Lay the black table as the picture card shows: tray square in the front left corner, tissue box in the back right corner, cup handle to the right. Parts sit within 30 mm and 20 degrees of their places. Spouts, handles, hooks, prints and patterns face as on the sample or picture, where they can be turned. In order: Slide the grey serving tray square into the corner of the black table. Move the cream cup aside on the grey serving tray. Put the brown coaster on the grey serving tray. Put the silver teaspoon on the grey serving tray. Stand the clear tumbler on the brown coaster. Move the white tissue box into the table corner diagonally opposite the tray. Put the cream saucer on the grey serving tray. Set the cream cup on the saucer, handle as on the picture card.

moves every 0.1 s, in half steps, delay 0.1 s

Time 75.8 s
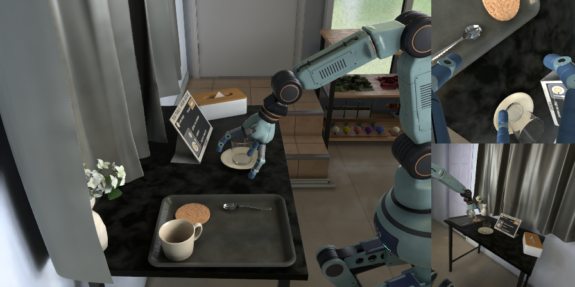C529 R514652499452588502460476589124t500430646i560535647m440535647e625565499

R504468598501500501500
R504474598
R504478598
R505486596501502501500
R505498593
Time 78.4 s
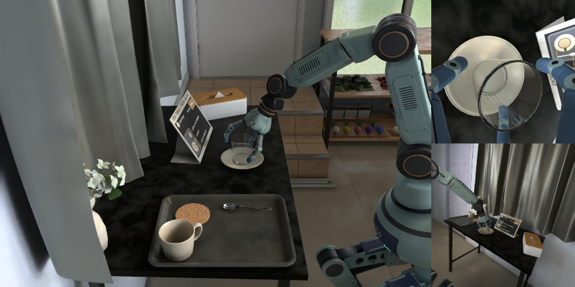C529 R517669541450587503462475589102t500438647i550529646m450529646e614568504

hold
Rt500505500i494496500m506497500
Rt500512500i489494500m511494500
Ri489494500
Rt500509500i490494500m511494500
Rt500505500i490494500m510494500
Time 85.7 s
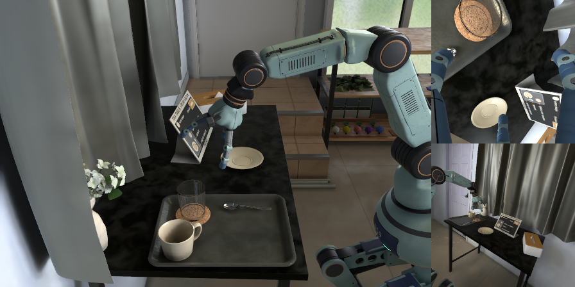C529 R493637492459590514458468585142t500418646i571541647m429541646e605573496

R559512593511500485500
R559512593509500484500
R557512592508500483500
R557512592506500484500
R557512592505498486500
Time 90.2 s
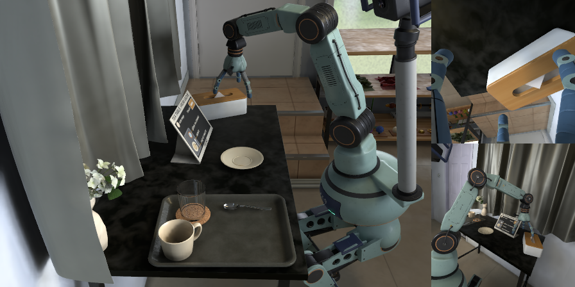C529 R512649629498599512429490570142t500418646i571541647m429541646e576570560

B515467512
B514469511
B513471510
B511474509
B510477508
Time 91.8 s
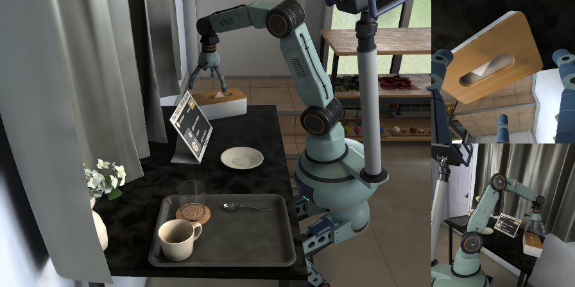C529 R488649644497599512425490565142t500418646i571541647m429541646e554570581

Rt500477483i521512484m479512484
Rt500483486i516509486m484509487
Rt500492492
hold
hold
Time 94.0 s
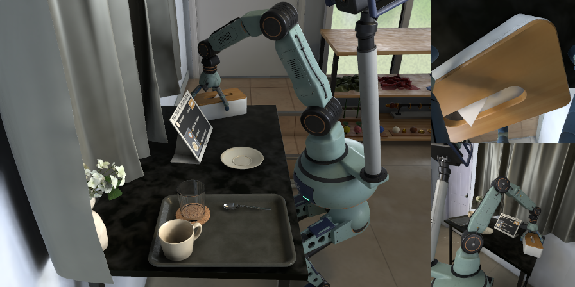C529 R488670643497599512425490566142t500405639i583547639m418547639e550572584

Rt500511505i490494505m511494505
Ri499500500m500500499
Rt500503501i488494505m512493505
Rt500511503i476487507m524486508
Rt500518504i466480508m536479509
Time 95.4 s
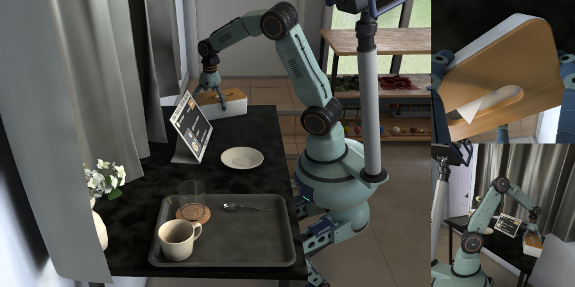C529 R488669643497599512426489566142t500420646i567538647m429540646e550572583

R477436493500484500500t499518504i474488505
R460438488501476499500
R448452483500468497500
R441468482500462497500
R438482482500460500500
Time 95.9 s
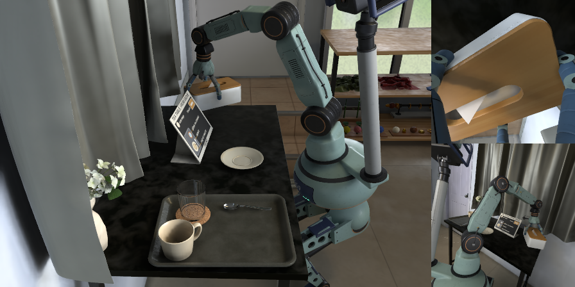C529 R480656641495599511415490552142t500420646i567538647m429540646e550572583

R441490482500462500500t499519504i475489505m530481506
R441494482500464500500
R441500482501464501500t499519504
R440502480501462501500t499519505i476489505
R441502482500462500500t499519505
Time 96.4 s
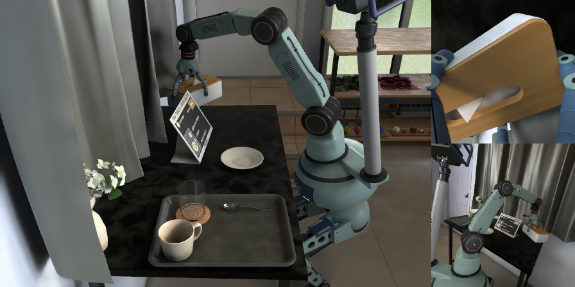C529 R463654637491599508402490519142t500420646i567538647m429539646e541577586

R438504482500462500500t499520505
R440508483501462501500t499520505
R441508482501462501500t498520505
R441510482500462500500t498520505m529481507
R441514482500464500500t498520505
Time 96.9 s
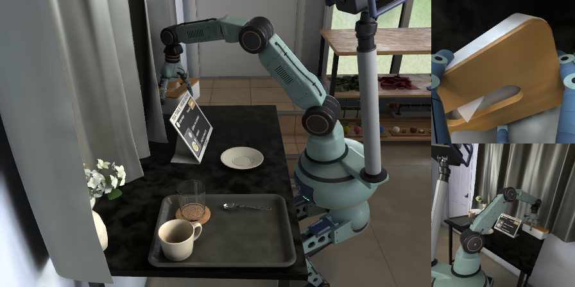C529 R446656632489599505402490483142t500420646i567538647m429540646e531586590

R447518484501468501500t498520505i477489505m529480507
R455520487501472501500t498520505
R470520492501480501500t498520505
R484518497501490501500t498520505
R494510497t498520505i478489505
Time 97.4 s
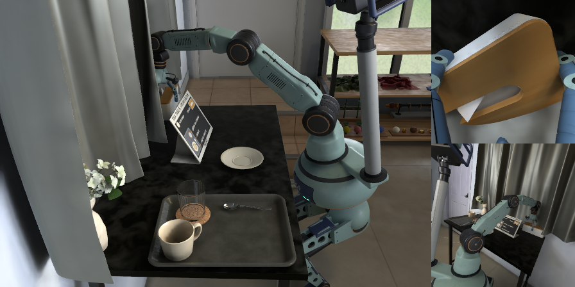C529 R433661628488599501411490456142t500420646i567538647m428540646e521597593

Rt498520505
Rt498520505
Rt498520505
R501498501t498521505i479489505
R501504501t498521505
R503510503t498521505
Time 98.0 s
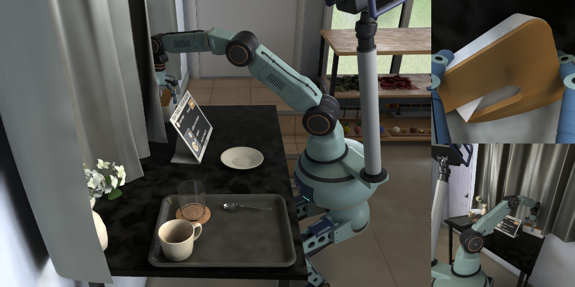C529 R432663628488599501411489455142t500420646i567538647m428540646e520597594

R503516503t497521505i480489505
R502520504t497521505
R501518501t497521505
R500512500t497521505
R500506500t497521505i481490505
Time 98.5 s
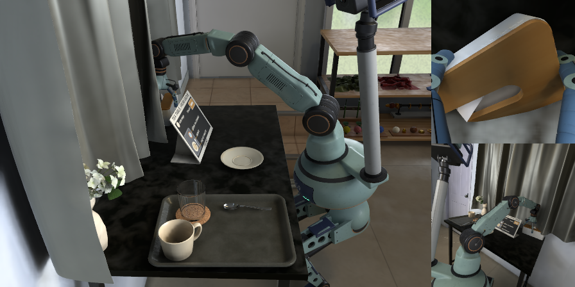C529 R433668629488599501411489455142t500420646i567538647m428540646e520597594

Rt497521505
Rt497521505
Rt497521505
R501498499t498516504i486492504m522485506
Rt499505502i495497502m507495503
R500494500t500499500i501501500m499500500
Rt500497500i502502501m497501500
Rt500495499i503502500m497502499
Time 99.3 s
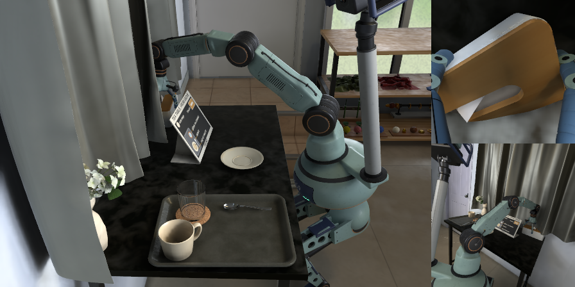C529 R433669629487599501411489455142t500419646i569539646m427541645e520598594

Rt500486492i512507492m490506492
Ri511507492m491506492
Rt500492495m494504496
Rt500499499i504503497m499502499
Rm501500501
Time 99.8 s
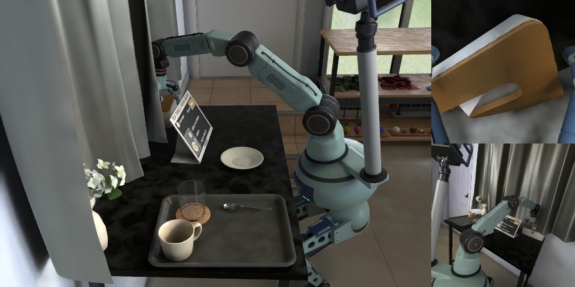C529 R433668629487599502411490455142t500404638i580546640m417547638e520597593

hold
Rt500499499i502501499m499501499
R500492500t500487489i513508490m488507490
R501480499t500486488i514508489m486508489
R504458498
R506436497m495503496
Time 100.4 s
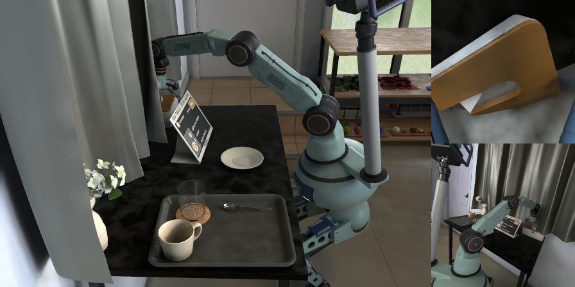C529 R433666629488599502411490455142t500396631i590552633m410552633e520597593

R514416488
R523408478500500497500
R536410463500502497500
R548424449
R562442437500504497500
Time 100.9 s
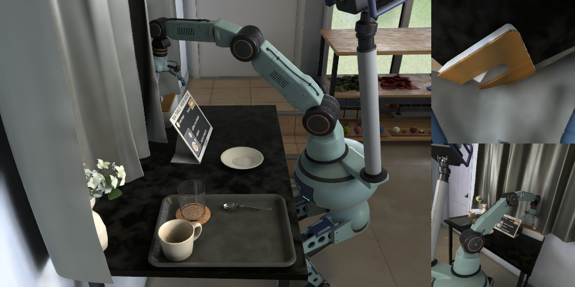C529 R437645624488599502411490456142t500392627i594554630m404555629e525591590

R569458430498504496500
R573476425498504496500
R575490425498504496500
R575498425498504496500
R575500425498504496500
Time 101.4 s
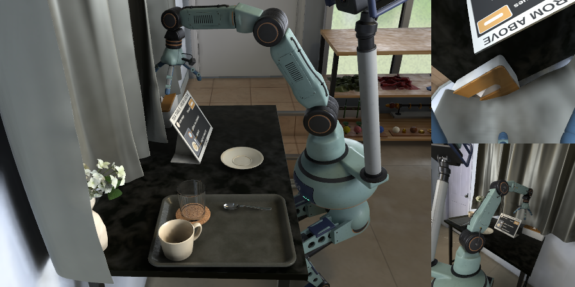C529 R456635605490600502409492459142t500392627i594554630m404555629e545575577

R575502422497506494500
R575502422
R575502425498504496500
R575500425498504496500
R574500424498504496500
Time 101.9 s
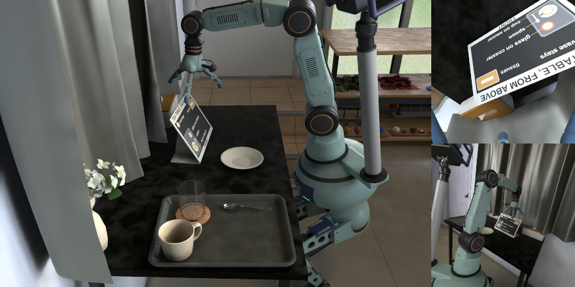C529 R476636584493600501407494463142t500392627i594554630m405555629e566566568

R575502422498504496500
R575502422497506494500
R574502424497506494500
R574508424500504494500
R573518425498504496500
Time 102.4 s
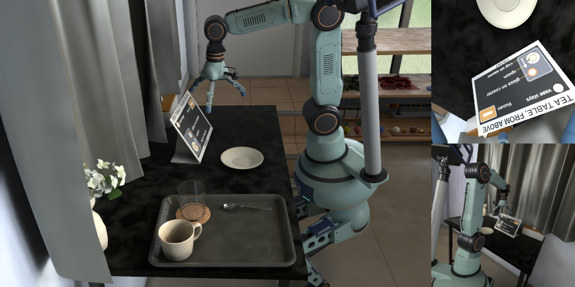C529 R496636562496600501405496468142t500392627i594554630m405555629e585563568

R569534430498504496500
R563550436498504496500
R551570444
R539586457497502497500
R523588472
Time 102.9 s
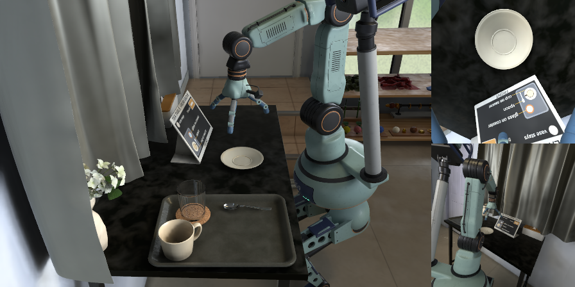C529 R513647544498600501404499471142t500392627i594554630m405555629e592562577

R513580485
R505558494499500499500
R501536499
R499518499
hold
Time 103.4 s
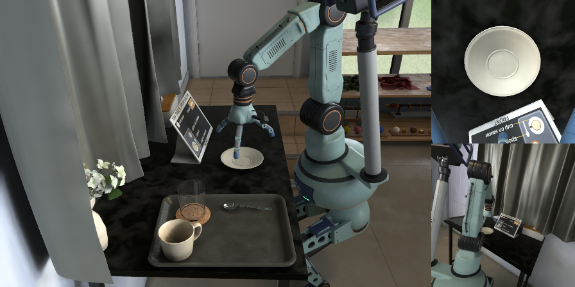C529 R517665540500600500404500471142t500392627i594554630m405555629e586562575

hold
hold
R501508501t500510509i491495506m509495506
R500520503t500513511i489493508m512493508
R500536503i489493508m511493508
R500546500t500502501i498499501m502499501
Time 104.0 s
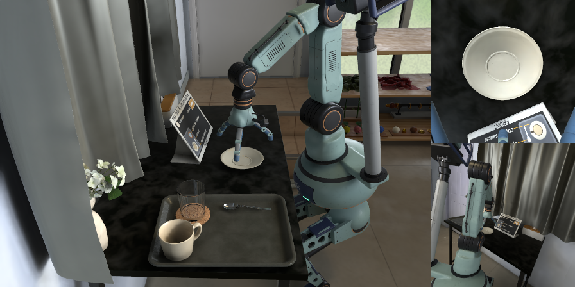C529 R517668540500600500404500471142t500399634i588551634m411551633e585562575

R500546500t500508504i490494506m510494506
R500536500t500503502i497499502m504498503
R500528500m503499503
R500520500t500499500i499500501m500500501
R500510500t500509504i487492506m512493506
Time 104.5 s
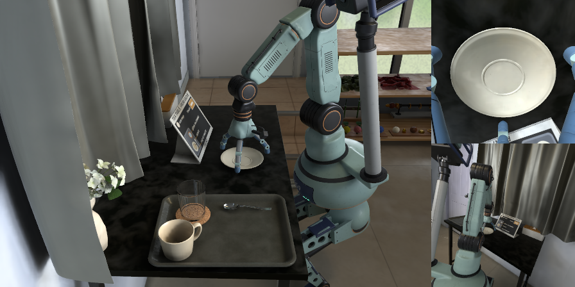C529 R517679540500600500404500471142t500407640i580546640m420546639e579563572

Rt500503501i496498502m505497502
Rt500509504i489494505m512493506
Rt500495498i508505497m493504497
hold
Ri509505496
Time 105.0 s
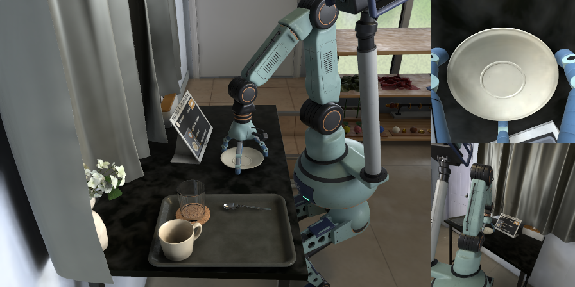C529 R517680540500600500404500471142t500414643i572542644m428542644e578563572

Rt500506505i496498503m503498503
Rt500517507i488493506m510494506
Rt500517505i488493505m511494505
Ri490494503m511494503
Rt500493498i497498502m499500500
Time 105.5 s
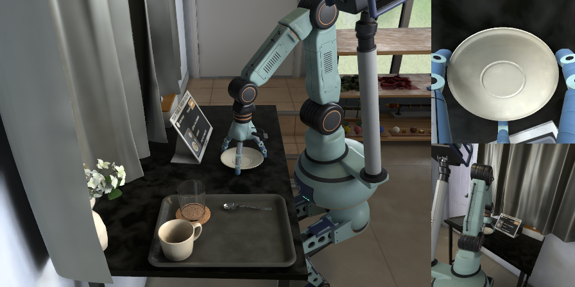C529 R517680540500600500404500471142t500421646i571541646m428542645e578563572

Rt500495500i491495504m504497503
Rt500501502i485492506m510494505
Rt500507502i482490505m516492505
Rt500508502i485492504m515493505
hold
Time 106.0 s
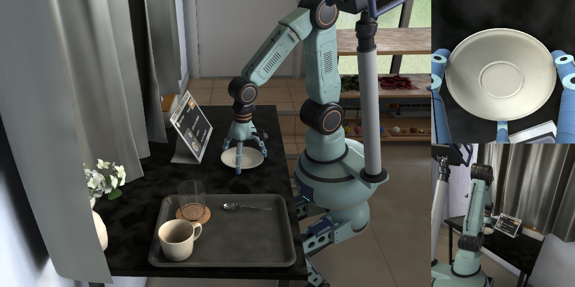C529 R517680540500600500404500471142t500417645i567538648m429540646e578563572

hold
R500490500
R500478494
R500462479
R501450457
R501454431
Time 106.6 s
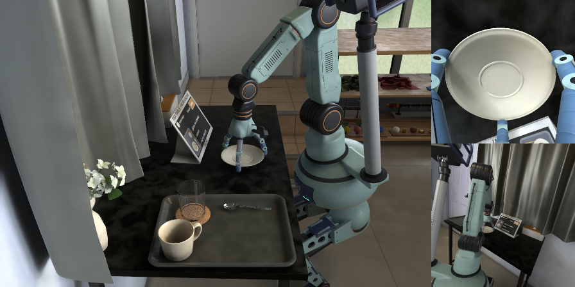C529 R517676538500600500404500471142t500418645i567538648m429540646e580563573

R501466406
R502478397
R502486394
R500492392
R500496392
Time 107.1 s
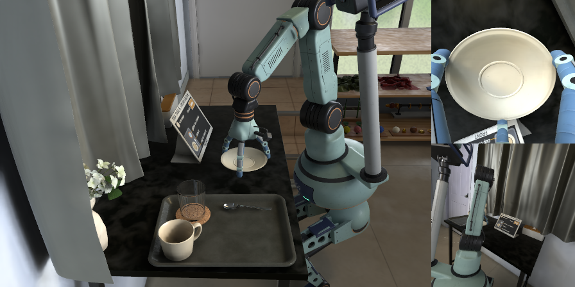C529 R517667514499600501404500471142t500418645i567538648m429540646e572565569

R501498391
R501500391
R502500394
R502498394
R500498392
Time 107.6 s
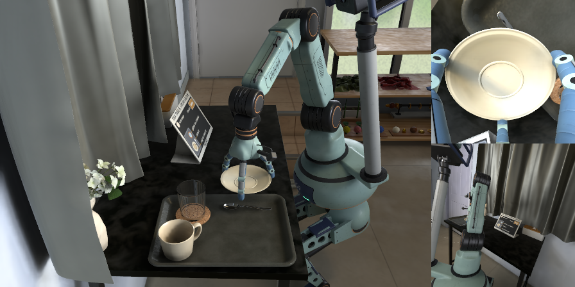C529 R517667485500600501404500471142t500418645i567538648m429540646e560571553

R500500392
R502504394
R502508397
R501514409
R502518426t500508503m513494504
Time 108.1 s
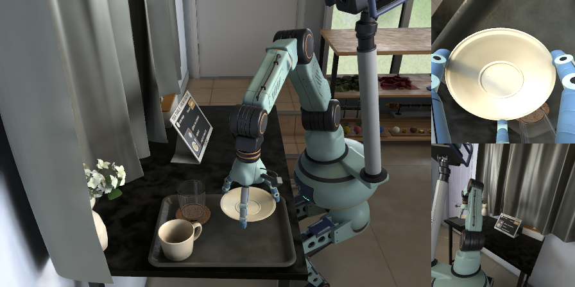C529 R516668456500600501404500471142t500418645i567538648m429540646e553582531

R500520455
R499520477
R498512493
hold
hold
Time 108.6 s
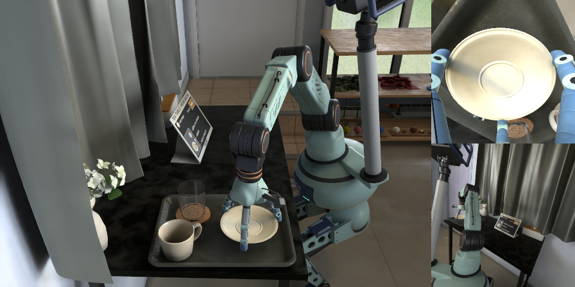C529 R516673445500600501404500471142t500418646i567538648m429540646e552590522

hold
hold
R501506499499500499500
R500514497
R500522497
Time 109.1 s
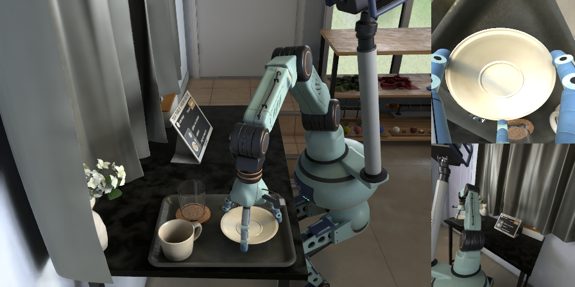C529 R516674445500600500404500471142t500418646i567538648m429540646e552590522

R499526499
R499522499
R499516499
hold
R501502501
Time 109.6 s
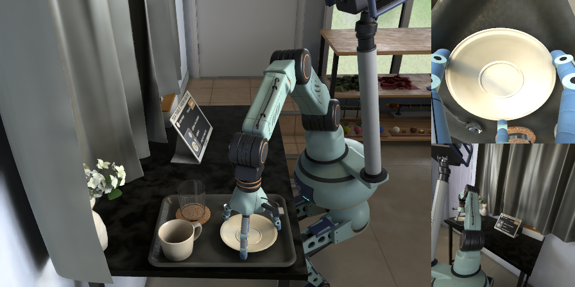C529 R516679444500600500404500471142t500418646i567538648m429540646e551592520

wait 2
R500498500t500507503i490495503m509495504
R500496500t500502501i497498501m503498501
Rt500499500i501501500m499501500
Rt500497499i503501500m498502499
Rt500495498i504502499m496503498
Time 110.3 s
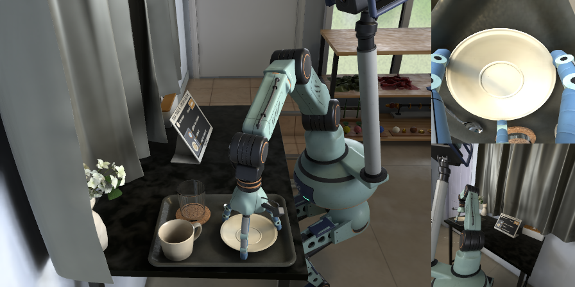C529 R516679444500600500404500471142t500417646i568538647m427540646e551591521

Rt500489494i511507493m492506494
Rt500492495m494505495
Rt500496497i507505495
Rm499501499
hold
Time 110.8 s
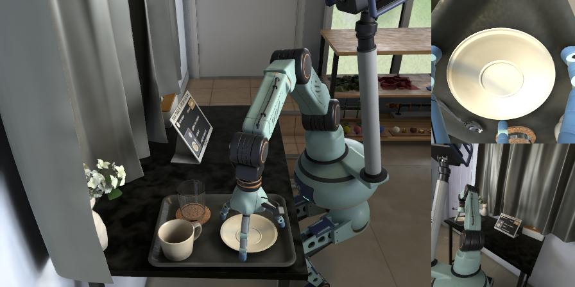C529 R516679444500600500404500471142t500407640i579545641m420546641e551591521

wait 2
R500490500
R500478500
R498458496500502500500
R492442490499504501500
R482432478496508504500
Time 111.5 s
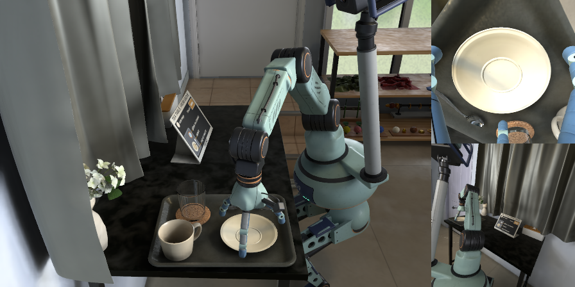C529 R516674444500600500404500472142t500408640i579545641m420546640e551591521

R471432463492514509500
R459450447488520511500
R447470439485524511500
R438484447484526512500
R432490462479526514500
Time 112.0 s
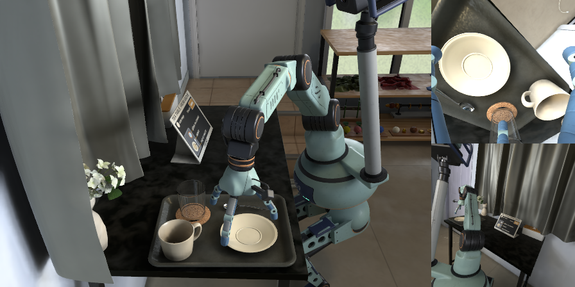C529 R506659433492599492401491486142t500408640i579545641m420546640e550596516

R428492481478526512500
R422492494478526512500
R418494507479524511500
R420494517478524510500
R427494521479522508500
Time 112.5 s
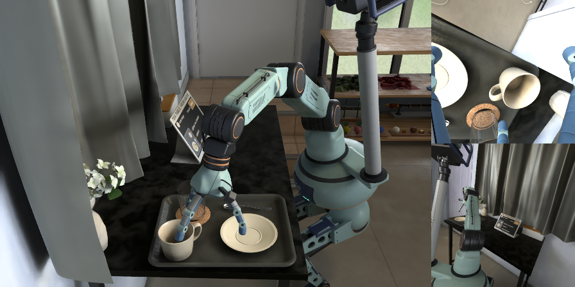C529 R486657428478595478403480513142t500408640i579545641m420546640e545599516

R440494521483518507500
R458496516489512503500
R474498511494506503500
R488500505497502503500
hold
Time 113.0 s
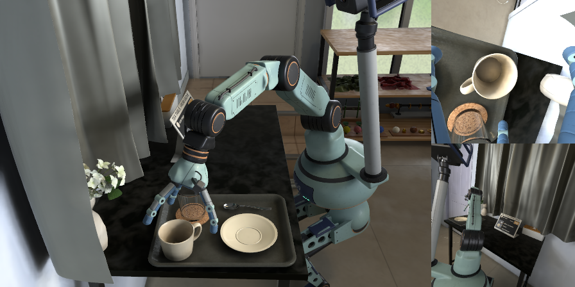C529 R471656433469590470407478529142t500408640i579545641m420546640e542596522

hold
hold
R500510500500502500500t500513506i490494505m510495506
R499522499500504500500
R497534497500504500500t500512505i491495505m510495505
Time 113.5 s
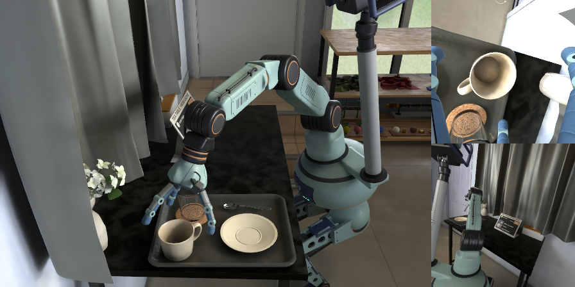C529 R471657433468590469407478531142t500413643i575543643m424544643e542596523

R497540497500504500500i492495502m508495502
R497544497t500503501i487493501m512493501
R499546499500502500500t500502500m511493500
R499542501t500505500i490494500m511494500
R499540501t500510500i496498500m504497500
